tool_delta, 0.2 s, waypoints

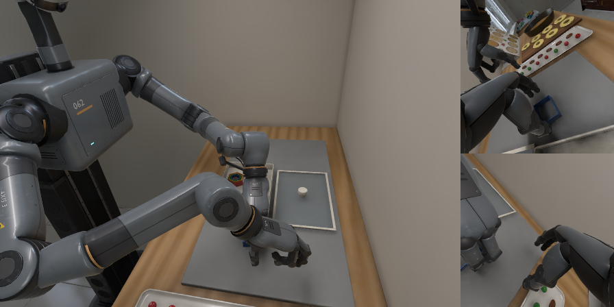R 58 499 361, -1 100 0, 100 1 3, 74, tips 16 1 124, 28 92 125, 6 92 125, -13 40 66. L 12 543 495, 0 100 0, 4 0 100, 72, tips 17 -3 124, 28 -91 125, 6 -91 125, -13 -40 67. Base. Camera 606, -5 53 85, 100 9 0

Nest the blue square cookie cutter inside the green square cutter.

R499499500500500500501t500500500i500500500m500500500r500500500 L501499504500500501490t500495500i499505500m500505500r500500499 B500500500
